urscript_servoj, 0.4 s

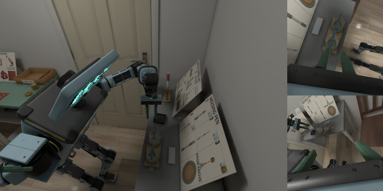R joints 121 135 -35 130 -26 80 8, 219 -377 325, 61 49 -62, 29 -87 -40, 110. L joints 132 47 -77 111 -71 78 -14, 490 123 171, 9 -47 -88, -98 -17 -1, 32. Torso joints 306. Base. Camera 615 -440 782, -22 75 -62, 97 24 -5
servoj([2.1192, 2.3593, -0.6052, 2.2703, -0.4456, 1.3896, 0.1384]) # right
rq_move(0) # right
servoj([2.3087, 0.8244, -1.3456, 1.9326, -1.2411, 1.3608, -0.2453]) # left
rq_move(180) # left
set_torso([0.306])
set_base([0.000, 0.000, 0.0000])

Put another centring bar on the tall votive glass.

servoj([2.1203, 2.3599, -0.6089, 2.2731, -0.4475, 1.3879, 0.1377]) # right
servoj([2.4008, 0.9430, -1.3388, 2.1683, -1.2764, 1.3185, 0.1363]) # left
rq_move(115) # left
set_torso([0.307])
